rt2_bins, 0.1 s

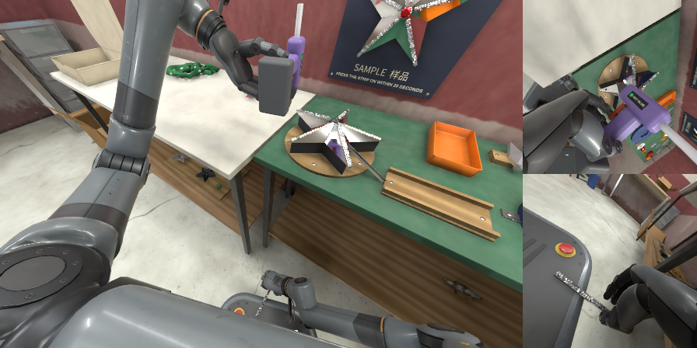R 264 8 283, 0 0 -100, 29 96 0, 20, tips 17 29 123, 25 64 124, 6 65 124, -14 65 121. L 519 72 1050, -17 -98 3, -7 4 100, 38, tips 17 -22 124, 27 -86 125, 6 -67 126, -14 -67 121. Base. Camera 127 18 1175, 65 15 -75, 23 -97 0

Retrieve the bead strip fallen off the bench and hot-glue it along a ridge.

0 128 129 126 128 128 129 203 128 128 128 128 128 128 128 128 128 128 128 128 128 128 128 128 128 128 195 128 128 128 128 128 128 128 128 128 128 128 128 128 128 128
